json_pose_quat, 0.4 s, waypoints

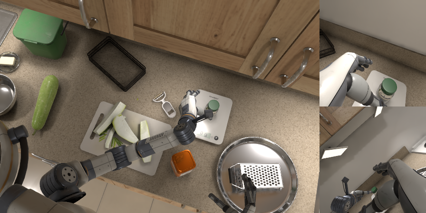R 498 -49 317, -1 99 -14, 99 3 13, 96, tips 15 -12 123, 21 106 124, 4 106 125, -13 107 122, -28 104 102. L 619 262 150, 69 -5 -72, -6 -100 0, 96, tips 15 11 123, 21 -105 125, 4 -103 126, -13 -100 123, -29 -100 104. Camera 231 -29 1281, 19 30 -93, 89 -46 4
{"right": {"position": [0.498, -0.049, 0.317], "rotation": [0.435, -0.497, -0.569, -0.490], "gripper": 0.096, "thumb": [0.015, -0.012, 0.123], "index": [0.021, 0.106, 0.124], "middle": [0.004, 0.106, 0.125], "ring": [-0.013, 0.107, 0.122], "little": [-0.028, 0.104, 0.102]}, "left": {"position": [0.619, 0.262, 0.150], "rotation": [0.013, 0.928, -0.029, 0.372], "gripper": 0.096, "thumb": [0.015, 0.011, 0.123], "index": [0.021, -0.105, 0.125], "middle": [0.004, -0.103, 0.126], "ring": [-0.013, -0.100, 0.123], "little": [-0.029, -0.100, 0.104]}}

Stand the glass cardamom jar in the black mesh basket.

{"left": {"position": [0.628, 0.261, 0.139], "gripper": 0.078, "thumb": [0.015, -0.002, 0.124], "index": [0.021, -0.092, 0.125], "middle": [0.004, -0.093, 0.125], "ring": [-0.012, -0.094, 0.122], "little": [-0.028, -0.095, 0.107]}}
